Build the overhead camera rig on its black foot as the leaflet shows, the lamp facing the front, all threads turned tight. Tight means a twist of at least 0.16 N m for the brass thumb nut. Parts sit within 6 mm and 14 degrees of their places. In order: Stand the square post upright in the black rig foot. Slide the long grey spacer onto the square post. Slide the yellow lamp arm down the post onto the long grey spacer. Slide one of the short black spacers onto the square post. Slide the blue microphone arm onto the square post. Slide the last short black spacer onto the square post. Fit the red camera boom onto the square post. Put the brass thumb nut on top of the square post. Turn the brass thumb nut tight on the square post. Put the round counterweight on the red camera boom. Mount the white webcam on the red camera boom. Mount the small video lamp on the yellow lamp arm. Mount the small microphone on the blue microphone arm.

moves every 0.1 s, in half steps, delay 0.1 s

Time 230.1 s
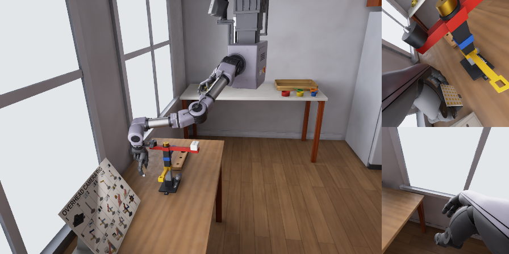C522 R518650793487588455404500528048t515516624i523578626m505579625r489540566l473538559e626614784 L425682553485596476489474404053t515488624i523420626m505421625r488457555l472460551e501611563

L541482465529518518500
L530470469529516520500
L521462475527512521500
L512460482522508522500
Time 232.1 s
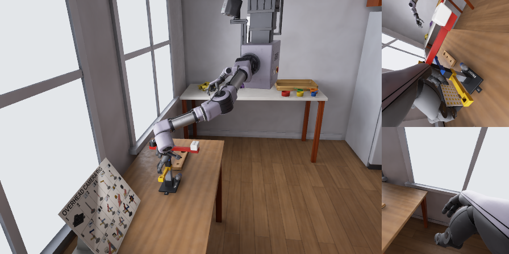C522 R537650790487588455404500528048t515516624i523578626m505579625r489540566l473538559e645614780 L451672541459591509476499403053t515488624i523420626m505420625r488457555l472460551e528593542

Lt502473495m500513497
hold
hold
L500502500
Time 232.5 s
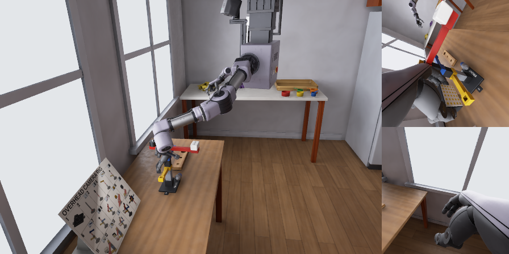C522 R536650790487588455404500528048t515516624i523578626m505579625r489540566l473538559e644614780 L451672541459591509476499403053t514488624i523421626m505421625r488457555l472460551e528593543

L500506500
L500512500
L498514500
L498512500
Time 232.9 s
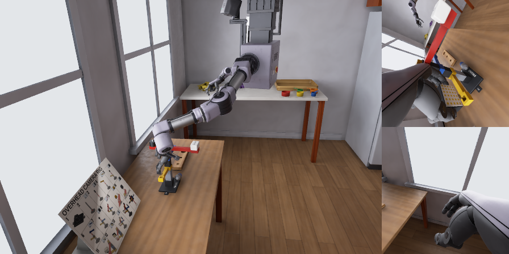C522 R536650790487588455404500528048t515516624i523578626m505579625r489540566l473538559e645614780 L451674541459591509476499403053t514488624i523421626m505421625r488457555l472460551e528594543

L498510500
hold
L500502500t503473495i499514498
hold
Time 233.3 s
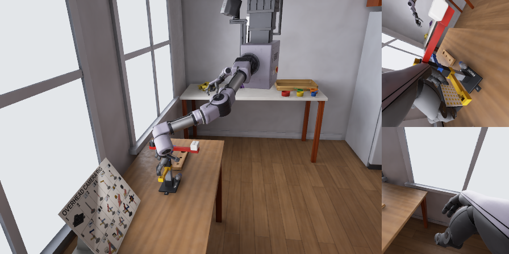C522 R536650790487588455404500528048t515516624i523578626m505579625r489540566l473538559e645614780 L451675541459591509476499403053t515488624i523421626m505421625r488457555l472460551e527597545

hold
L500502498
L498506498504496501500
L498510498
L498512500
L500512500
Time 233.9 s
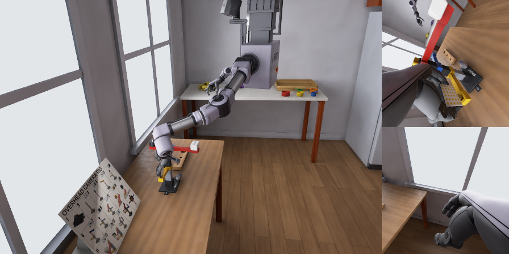C522 R536650790487588455404500528048t515516624i523578626m505579625r489540566l473538559e645614780 L451677541459591510478501402053t515488624i523421626m505421625r488457555l472460551e526598546

L500512500
L500512500
L500510500500498500500
L502510498
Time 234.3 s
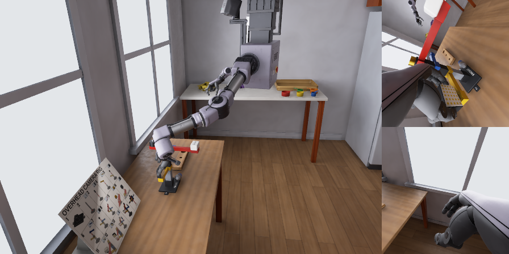C522 R536650790487588455404500528048t515516624i523578626m505579625r489540566l473538559e645614780 L451679541459591510478501402053t515488624i523421626m505421625r488457555l472460551e525601548

L504510499500496500500
L504512501
L504512499500496500500
L502508500
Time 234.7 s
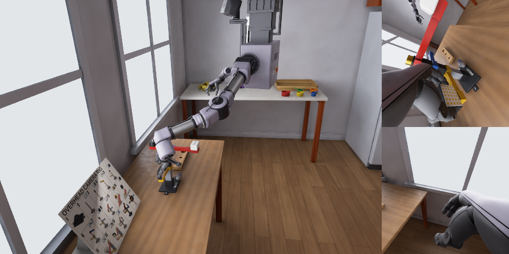C522 R536650790487588455404500528048t515516624i523578626m505579625r489540566l473538559e645614780 L451681541459591509480501402053t515488624i523421626m505421625r488457555l472460551e526601548

L500504500
hold
hold
hold
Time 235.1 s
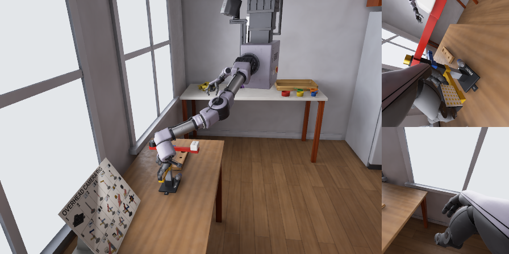C522 R536650790487588455404500528048t515516624i523578626m505579625r489540566l473538559e645614780 L451682541458591509481501402053t515488624i523421626m505421625r488457555l472460551e526602548

hold
Lt503477496i499512498m500511497
Lt501490499i500505499m500505499
Lt500501500i500499500m500499500
hold
Li500499500m500499500
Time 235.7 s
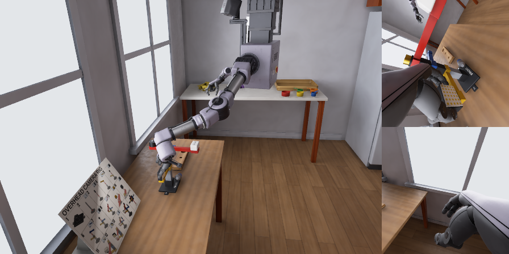C522 R536650790487588455404500528048t515516624i523578626m505579625r489540566l473538559e645614780 L451682541458591509481501402056t515490624i524420625m505420625r488457555l472460551e526602548

Lt500499500i500499500m500499500
Lt500501500i500498500m500497500
Lt500504500i500495500m500494500r500501502l500501502
Lm500496500r500501505l501502505
Lt500502500r500501505l501503505
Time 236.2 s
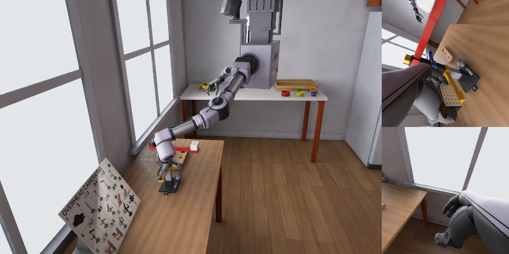C522 R536650790487588455404500528048t515516624i523578626m505579625r489540566l473538559e645614780 L451683541459591509481501402060t515491624i524417625m505416625r488457556l472460551e526602548

Lm500499500r500501505l500502505
L502494498t500503500i500496500m500496500r500501505l500501504
L507486497t500504500i501495500m500494500r500501504l500500503
L511468496r500501503
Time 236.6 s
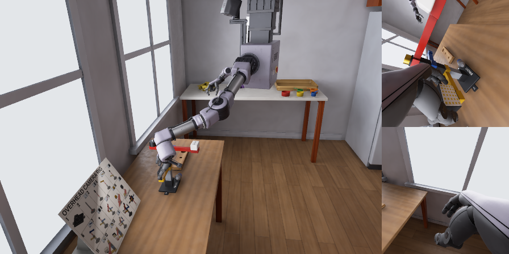C522 R536650790487588455404500528048t515516624i523578626m505579625r489540566l473538559e645614780 L451682541458591509481501402066t515494624i524413625m505413625r488458562l473463557e526602548

L511454498t501499500i500501500m500502500r500501502l500500501
L501438506498498500500t501494500i499506500m500507500
L489428516498496498500t500491500i499510500m500510500
L470422529498494498500t500498500i500501500m500501500
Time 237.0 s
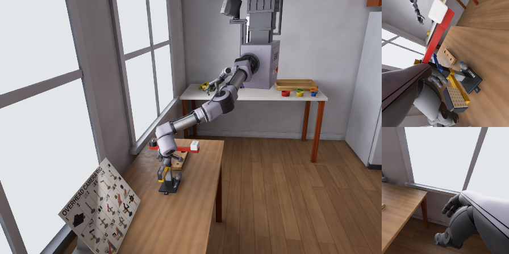C522 R537650790487588455404500528048t515516624i523578626m505579625r489540566l473538559e645614780 L453673541458591508482500402068t515495624i524412625m505412625r489460566l473463559e530590541

L452420538498494498500t500484499i499507500m500507499r500500499l500499499
L441420544498492500500t500499500i500502500m500502500r500500501l500500501
L437424545498490502500t500497500i500505500m500505500l500500501
L434428547495488503500t501491499i500506500m500506500r500500499l500501500
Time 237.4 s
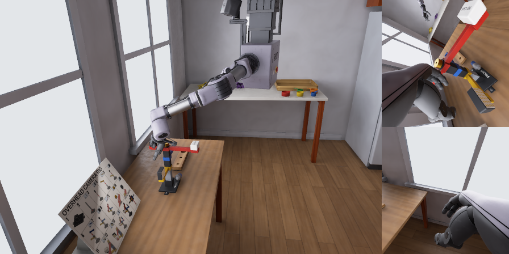C522 R536650790487588455404500528048t515516624i523578626m505579625r489540566l473538559e645614780 L444657548460591504487498401049t515483624i524420625m505420625r489460566l473462559e525574539

L434432549497486506500t500501500i500501500m500501500r500500499l500499500
L431430552499484508500t500501500r500501500l500499500
L436432551500484510500i500498500m500498500r500500501
L440430550500484512500
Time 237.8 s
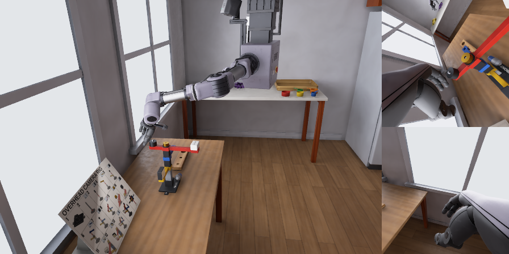C522 R536650790487588455404500528048t515516624i523578626m505579625r489540566l473538559e645614780 L431643558457590498496496400047t515484624i523422626m505422625r489460565l473462559e524573540

L442426548501484514500l500501500
L451426546503484515500
L460432539504486513500
L470444529502490511500
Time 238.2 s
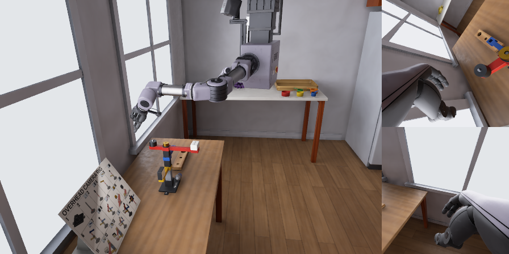C522 R536650790487588455404500528048t515516624i523578626m505579625r489540566l473538559e645614780 L419628567450586493508497400049t515485624i523421626m505421625r489460566l473463560e523578541

L482462519503494507500
L490480510
hold
hold
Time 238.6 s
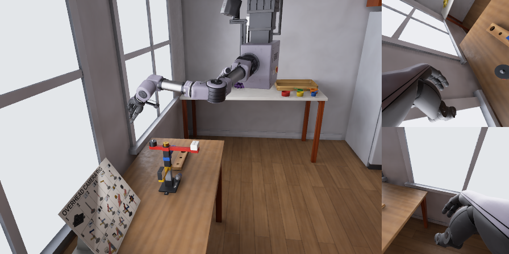C522 R536650790487588455404500528048t515516624i523578626m505579625r489540566l473538559e645614780 L415618572446584492514499401049t515485624i523421626m505421625r489460566l473463560e522579543

hold
hold
B496500494
B488500482
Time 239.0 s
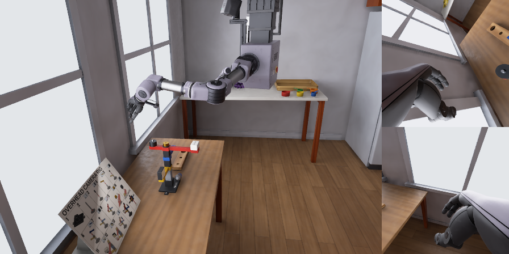C522 R537650790487588455404500528048t515516624i523578626m505579625r489540566l473538559e645614780 L414619572446584492513499401049t515485624i523421626m505421625r489460566l473463560e521580543

B478500467
B468501453
B460502441
L502500498 B454502432
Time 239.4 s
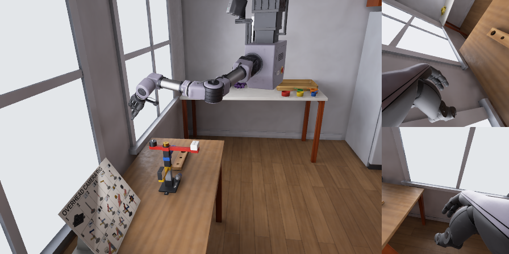C522 R559650791482588456407500538048t515516624i523578626m505579625r489540566l473538559e661614773 L415618587445584498503499400049t515485624i523421626m505421625r489460566l473463560e519580546

B450502426
B447502422
B449503425
L498498500 B451503427
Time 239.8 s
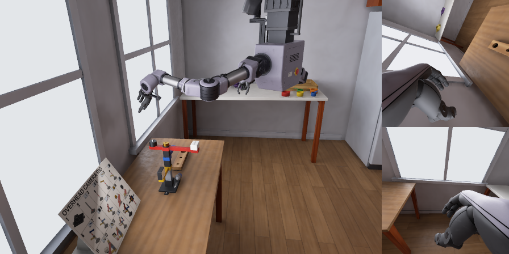C522 R605650786474588461417500556048t515516624i523578626m505579625r489540566l473538559e700614748 L422619617446584509482499402049t515485624i523421626m505421625r489460566l473463560e515580555

B455502433
B463501444
B472501459
B482501473
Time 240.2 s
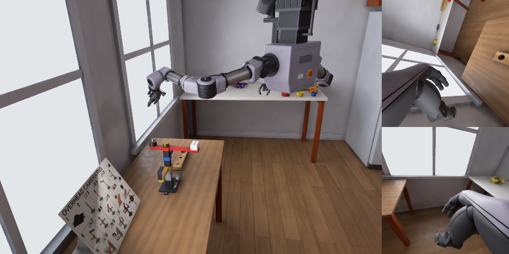C522 R643650775467588466429500570048t515516624i523578626m505579625r489540566l473538559e731614718 L432619641449584518465499406049t515485624i523421626m505421625r489460566l473463560e512580564

B491500487
hold
hold
hold
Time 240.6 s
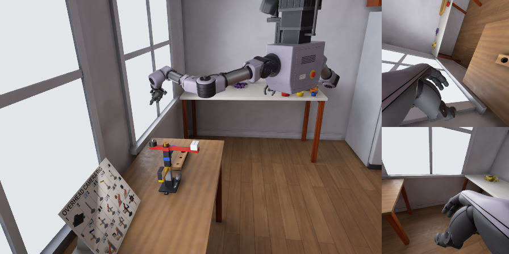C522 R649650772466588468431500573048t515516624i523578626m505579625r489540566l473538559e738614709 L434618645449584520461499408049t515485624i523421626m505421625r489460566l473463560e512580566

hold
hold
L508508510500496500500
L516516520501490497500
L529530534502480495500
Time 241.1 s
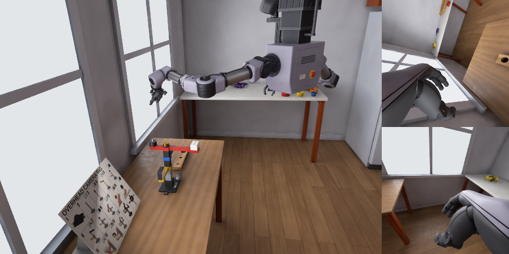C522 R649650772466588468431500573048t515516624i523578626m505579625r489540566l473538559e738614709 L435619646449584520462499407049t515485624i523421626m505421625r489460566l473463560e512579566

L541542543502472495500
L551554547504468494500
L554558542506466494500
L551558530505462492500
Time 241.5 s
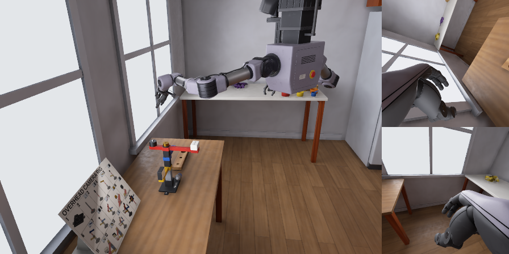C522 R649650772466588468431500573048t515516624i523578626m505579625r489540566l473538559e738614709 L441626652449585513476501403049t515485624i523421626m505421625r489460566l473463560e513581564

L548560517505462492500
L546560503506462494500
L543558489506462494500
L541558477505460492500
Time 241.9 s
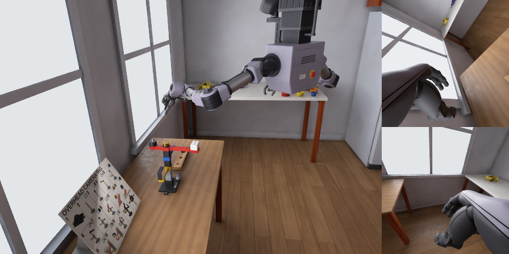C522 R649650772466588468431500573048t515516624i523578626m505579625r489540566l473538559e738614709 L453639657452588502506506400049t515485624i523421626m505421625r489460566l473463560e519596563

L537560467504462492500
L536560457504462492500
L535560449504462492500
L532558442505462492500
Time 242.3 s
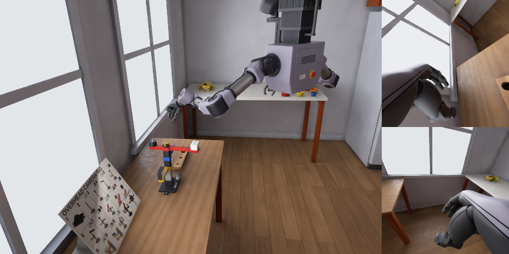C522 R649650772466588468431500573048t515516624i523578626m505579625r489540566l473538559e738614709 L461652650458590493533508406049t515485624i523421626m505421625r489460566l473463560e525602558

L533560437505462492500
L529558434505462492500
L529560428505460492500
L529560426504462492500
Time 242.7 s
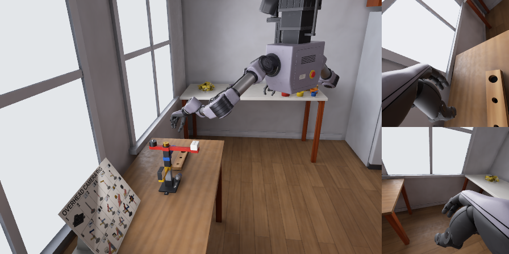C522 R649650772466588468431500573048t515516624i523578626m505579625r489540566l473538559e738614709 L468664638466593486558509419049t515485624i523421626m505421625r489460566l473463560e529600551

L530560423504462492500
L532560423505462492500
L530558423505462492500
L529560426504462492500
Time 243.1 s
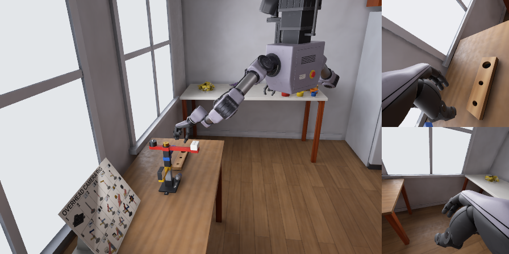C522 R650650772466588468431500573048t515516624i523578626m505579625r489540566l473538559e738614709 L475677622476595481578508437049t515485624i523421626m505421625r489460566l473463560e535600546

L531560432504462492500
L531562432503462490500
L530560436505462492500
L525558446504464492500
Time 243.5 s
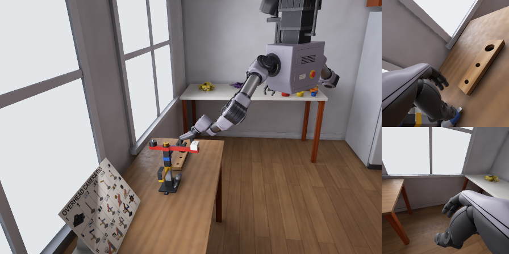C522 R649650772466588468431500573048t515516624i523578626m505579625r489540566l473538559e738614709 L481689607487597479592504461049t515485624i523421626m505421625r489460566l473463560e545607542

L517556458504468492500
L491554474502476495500
L464550489501484497500
L444544503
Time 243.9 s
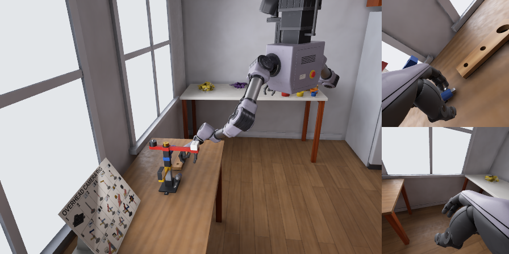C522 R650650772466588468431500573048t515516624i523578626m505579625r489540566l473538559e738614709 L484701598496598480598500482049t515485624i523421626m505421625r489460566l473463560e554617544

L438536512500496500500
L446526511
L465516508
L482508502
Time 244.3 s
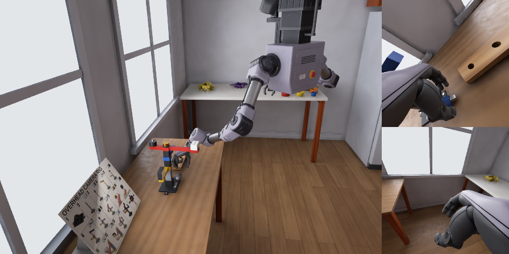C522 R649650772466588468431500573048t515516624i523578626m505579625r489540566l473538559e738614709 L473709599498598480599499487049t515485624i523421626m505421625r489460566l473463560e554627555

hold
hold
hold
L499506492
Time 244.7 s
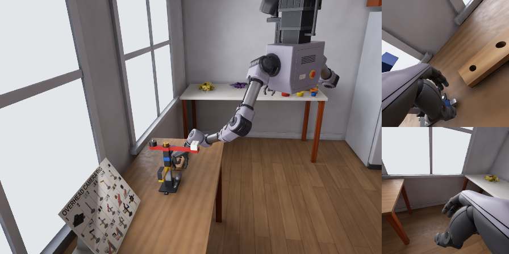C522 R649650772466588468431500573048t515516624i523578626m505579625r489540566l473538559e738614709 L471710600498598480599500487049t515485624i523421626m505421625r489460566l473463560e553628557

L496512484
L494522470
L493528462
L494530460
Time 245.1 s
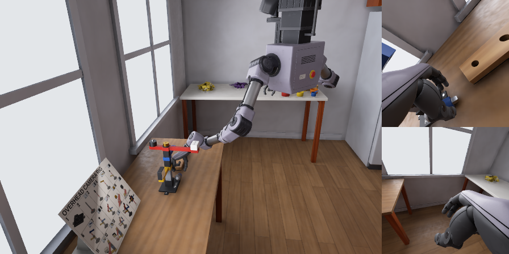C522 R649650772466588468431500573048t515516624i523578626m505579625r489540566l473538559e738614709 L470713595498598480599500487049t515485624i523421626m505421625r489460566l473463560e553628557

L496526465t500498500i500502500m500502500
L496518478t500496500
L497510486t501484498i499508499m500507499r500500498l500499498
Lt500499500i500501500m500501500r500500499l500499500
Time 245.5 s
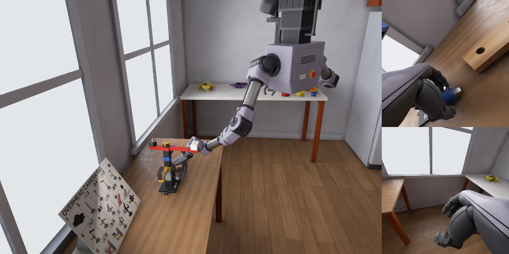C522 R649650772466588468431500573048t515516624i523578626m505579625r489540566l473538559e738614709 L469718589498598480599500487045t515483624i523423626m505423625r489460566l473463560e554629557

Lr500501500
Lr500500501l500500501
Lt500497500i500504500m500504500
Lt500491500i499509500m500508500
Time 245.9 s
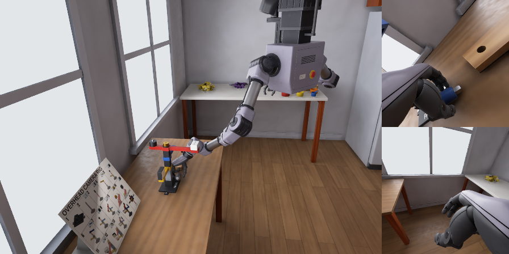C522 R649650772466588468431500573048t515516624i523578626m505579625r489540566l473538559e738614709 L469718589498598480599500487043t515482624i523424625m505424625r489460566l473462559e554629557

Lt500488500i499512500m500511500
Lt500496500i500502500m500501500
Lt501483495i499508497m500507497r500500498l500500498
Lt504467487i499515495m500513494r500500497
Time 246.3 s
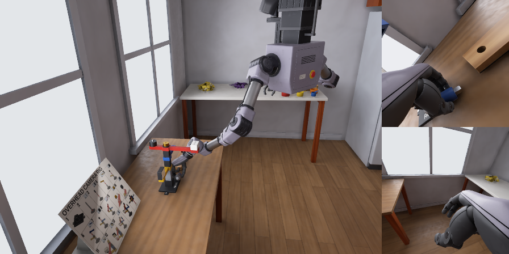C522 R649650772466588468431500573048t515516624i523578626m505579625r489540566l473538559e738614709 L469718589497598480599500487029t515475625i522431626m505431625r489460566l473462559e554629557

Lt505460480i498522492m500520491l500500497
Lt505462482r500500497
L500496500t505461481i498524492m500522491r500500497l500500498
L500492500l500500498
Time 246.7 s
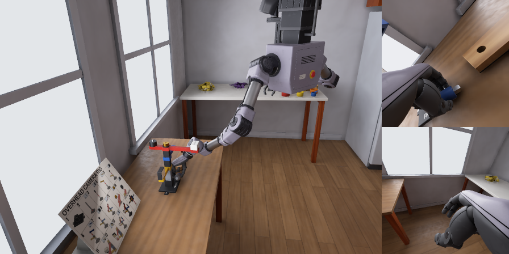C522 R649650772466588468431500573048t515516624i523578626m505579625r489540566l473538559e738614709 L469718589498598480599500487024t515471624i522432625m505431625r489460562l473462556e554629557

L500480500r500500497l500500498
L498466501
L497460499t506463482i498522492m500520491r500499497l500499498
L499466498t506464484i498521493m500519492l500499498
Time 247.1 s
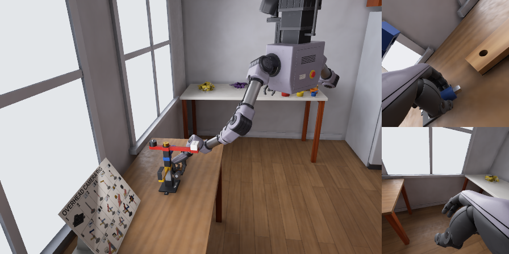C522 R649650772466588468431500573048t515516624i523578626m505579625r489540566l473538559e738614709 L469713589497598480599500487024t514471624i522432625m505432625r489460559l473462554e553626554

L500476500t506466484i498520493m500518492r500499498l500499498
L501488502t505466485r500499498l500499498
Lt505467486i498519494m500517493
hold
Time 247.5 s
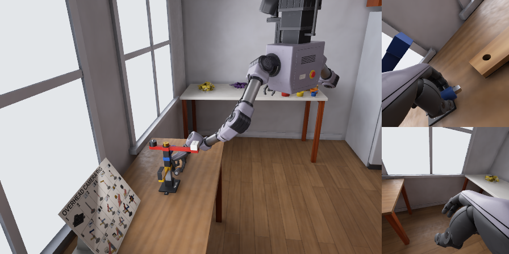C522 R649650772466588468431500573048t515516624i523578626m505579625r489540566l473538559e738614709 L469709589497598480599500487025t515471624i522432625m505432625r488458556l472461552e550621550

hold
L512494498496502501500
L528488496492502501500r500499500
L552476492484502504500t504468486
L567464491478504504500
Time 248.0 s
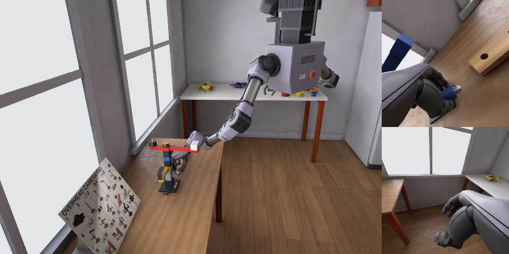C522 R649650772466588468431500573048t515516624i523578626m505579625r489540566l473538559e738614709 L472708588497597478599500486025t515471624i522432625m505432625r488458556l472460551e551620548

L575446490470504506500
L568432495464504507500t505466486
L551420501462506507500
L529414504462506507500t505465484i498520493m500518492
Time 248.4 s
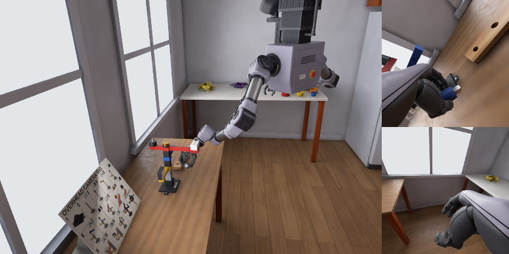C522 R649650772466588468431500573048t515516624i523578626m505579625r489540566l473538559e738614709 L485697586492591459599502483025t515471624i522432625m505432625r488457556l472460551e555614541

L505408509460506508500
L488406515458506509500
L470408522458506509500
L458416524460504508500i498521493
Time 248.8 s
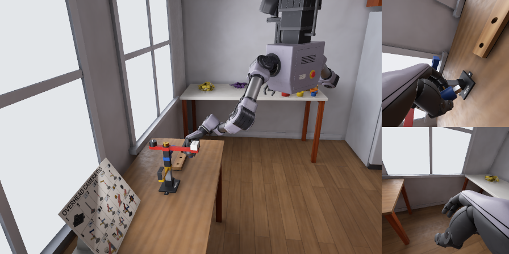C522 R649650772466588468431500573048t515516624i523578626m505579625r489540566l473538559e738614709 L488679587484576437598502478024t515471624i522432625m505432625r488457556l472460551e553613542

L447422530460504508500t505464484
L443434531460506508500m500519492
L439450532458506509500
L441466532459506510500
